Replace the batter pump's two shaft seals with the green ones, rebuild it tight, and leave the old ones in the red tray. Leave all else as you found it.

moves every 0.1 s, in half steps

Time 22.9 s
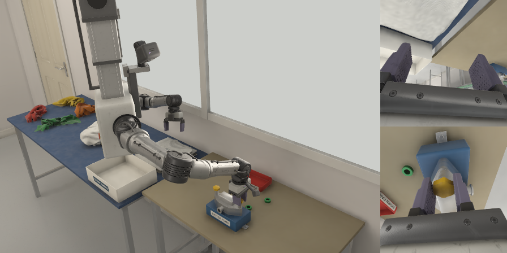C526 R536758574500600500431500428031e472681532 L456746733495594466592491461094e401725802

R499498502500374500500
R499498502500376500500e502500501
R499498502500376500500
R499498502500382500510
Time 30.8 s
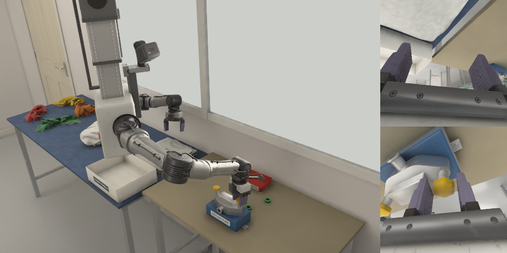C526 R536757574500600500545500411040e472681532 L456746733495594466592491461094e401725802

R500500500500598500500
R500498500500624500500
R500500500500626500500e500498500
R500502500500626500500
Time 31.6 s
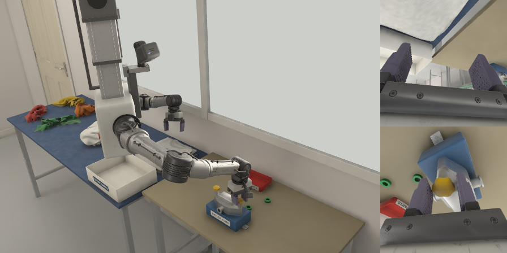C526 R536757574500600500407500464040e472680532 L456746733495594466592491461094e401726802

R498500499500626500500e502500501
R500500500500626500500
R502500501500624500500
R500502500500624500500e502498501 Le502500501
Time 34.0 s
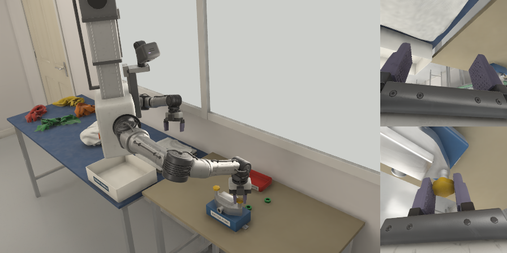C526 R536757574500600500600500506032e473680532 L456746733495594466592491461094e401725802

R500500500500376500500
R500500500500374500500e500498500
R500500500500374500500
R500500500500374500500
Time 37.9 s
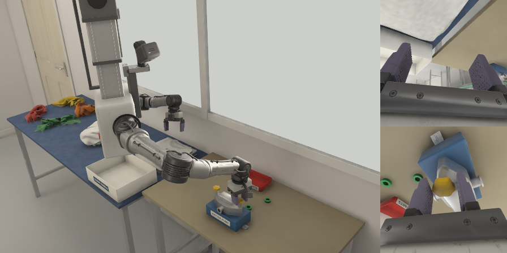C526 R536757574500600500407500464041e472681532 L456746733495594466592491461094e401725802

R500500500500626500500
R500500500500626500500
R498502499502626501500e499496502
R500500500500624500500
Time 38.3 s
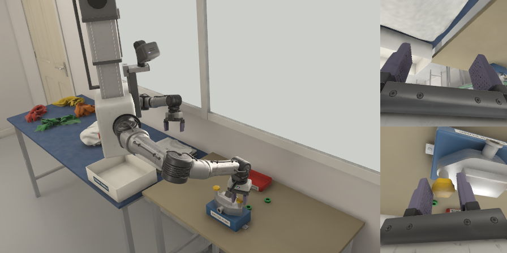C526 R535757573500600500413500550041e472680532 L456746733495594466592491461094e401725802

R502498501500624500500
R500500500500626500500
R498502499502626501500e502500501
R500500500500626500500
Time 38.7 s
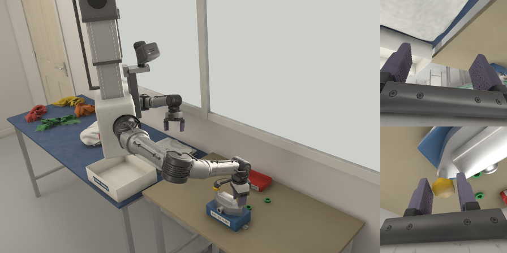C526 R536757574500600500473500596041e472680532 L456746733495594466592491461094e401726802

R502498501500626500500
R500500500500626500500e503500503
R498500499500626500500
R500500500500624500500
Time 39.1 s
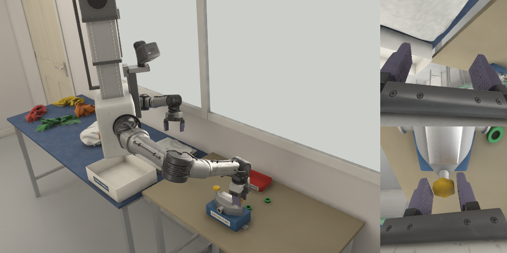C526 R536757574500600500558500581041e472680532 L456746733495594466592491461094e401726802

R500500500500616500480e503500503
R500500500500576500500
R500500500500532500500
R500500500
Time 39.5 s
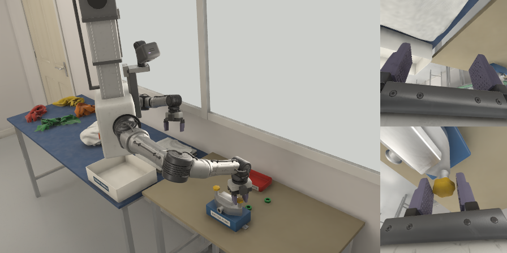C526 R536757574500600500596500527035e472680532 L456746733495594466592491461094e401726802

hold
hold
hold
hold
R500500500500454500500
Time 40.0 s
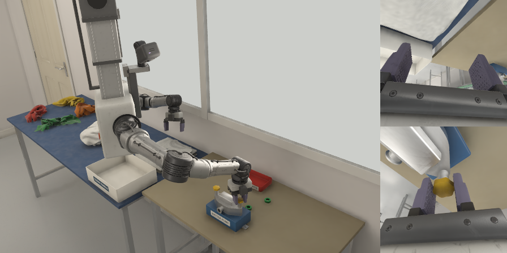C526 R536757574500600500596500527031e472680532 L456746733495594466592491461094e401726802

R500500500500408500500
R500500500500386500500e502498501
R500500500500386500500
R500500500500386500500
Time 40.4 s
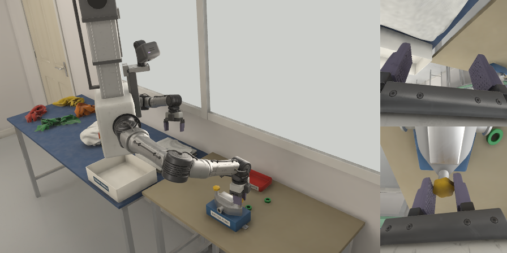C526 R536757574500600500555500583031e472680532 L456746733495594466592491461094e400725802

R500500500500384500500e497498500
R500500500500384500500
R500500500500384500500
R500500500500386500500
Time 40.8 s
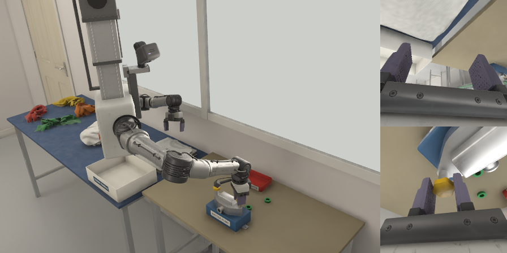C526 R536757574500600500477500597031e472680532 L456746733495594466592491461094e401726802

R500500500500386500500e502496501
R500500500500384500500
R500500500500384500500
R500500500500384500500
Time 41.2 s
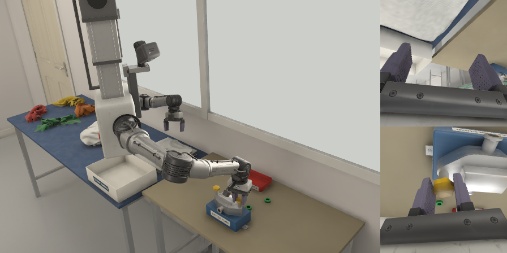C526 R536757574500600500409500541031e472680532 L456746733495594466592491461094e401726802

R500500500500386500500e502496501 Le500502500
R500500500500386500500
R500500500500384500500
R500500500500384500500
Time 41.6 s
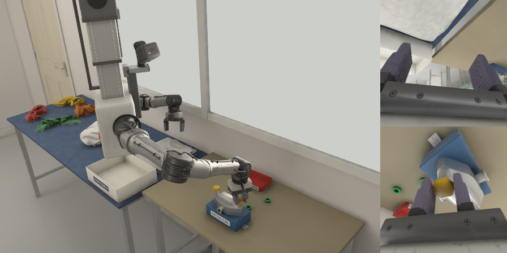C526 R536757574500600500408500461031e472680532 L456746733495594466592491461094e401726802

R500500500500384500500e502500501
R500500500500386500500
R499500502500384500500
R500500500500384500500e500498500 Le502500501
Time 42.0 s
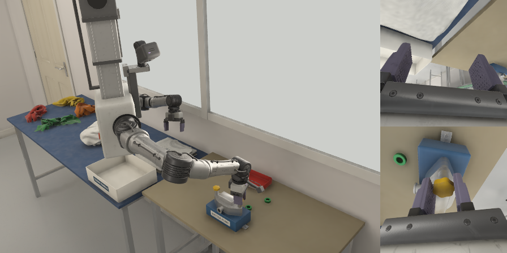C526 R536757574500600500465500406031e472681532 L456746733495594466592491461094e401726802

R500500500500384500500
R500500500500386500500
R500500500500392500510e502500501
R500500500500430500509
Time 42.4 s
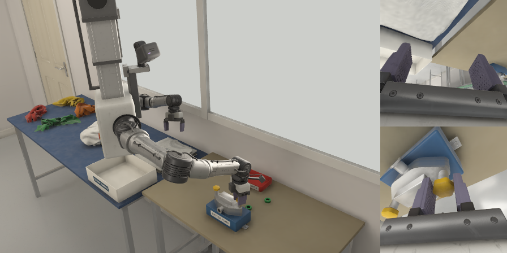C526 R536757574500600500540500408032e472681532 L456746733495594466592491461094e401725802

R500500500500472500500
hold
R500500500500500500500
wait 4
R500500500500546500500
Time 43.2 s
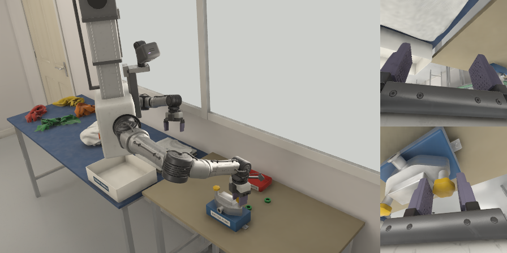C526 R536757574500600500545500411040e472680532 L456746733495594466592491461094e401725802

R500500500500594500500
R498500499500618500500e500496500 Le500502500
R500500500500618500500
R500498500500618500500
